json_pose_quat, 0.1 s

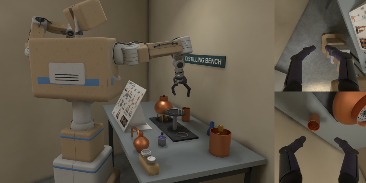R 478 -514 199, 33 -10 -94, 30 95 0, 82, tips 0 -50 146, 0 49 147. L 406 278 352, 0 0 -100, 0 -100 0, 26, tips 0 22 146, 0 -21 147. Base. Camera -1004 -580 525, 95 25 -21, 25 -97 -1
{"right": {"position": [0.478, -0.514, 0.199], "rotation": [0.171, 0.148, 0.974, -0.024], "gripper": 0.082, "thumb": [0.000, -0.050, 0.146], "index": [0.000, 0.049, 0.147]}, "left": {"position": [0.406, 0.278, 0.352], "rotation": [0.000, 1.000, 0.002, 0.002], "gripper": 0.026, "thumb": [0.000, 0.022, 0.146], "index": [0.000, -0.021, 0.147]}, "base": [0.000, 0.000, 0.000]}

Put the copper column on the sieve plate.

{"right": {"position": [0.486, -0.543, 0.162], "rotation": [0.175, 0.148, 0.973, -0.027], "gripper": 0.083, "index": [0.000, 0.050, 0.147]}, "left": {"rotation": [0.001, 1.000, 0.002, 0.001], "index": [0.000, -0.020, 0.147]}}
